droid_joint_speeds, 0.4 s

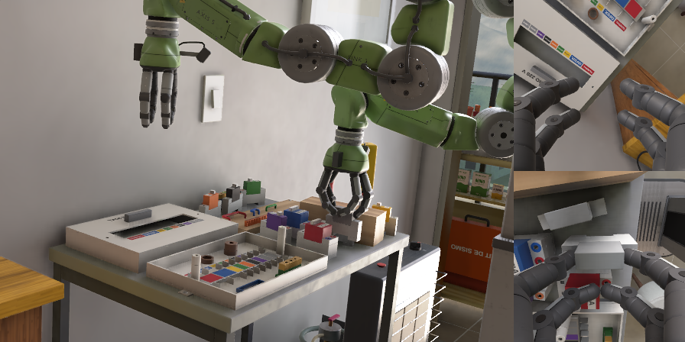R joints -32 -38 53 92 130 135 -20, 317 -51 932, 0 0 -100, -100 -3 0, 39, tips 18 -27 146, 18 28 146, -18 8 141, -18 -7 141. L joints 14 0 86 32 110 160 42, 526 309 1127, 0 0 -100, -60 80 0, 39, tips 18 27 146, 18 -28 147, -18 -28 147, -18 28 147. Torso joints 832. Base. Camera -369 1241 1313, 57 -80 -21, -80 -59 8

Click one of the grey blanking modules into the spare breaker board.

[-0.17, 0.02, 0.51, -0.26, -0.44, 0.56, -0.25, 0.81, 0.000, 0.000, 0.000, 0.000, 0.000, 0.000, 0.000, 0.000, 0.000, 0.000, 0.000, 0.000, 0.00, 0.01, -0.01, 0.00, 0.00, 0.00, 0.00, 0.70, 0.000, 0.000, 0.000, 0.000, 0.000, 0.000, 0.000, 0.000, 0.000, 0.000, 0.000, 0.000, 0.000, 0.000, 0.000, 0.000]
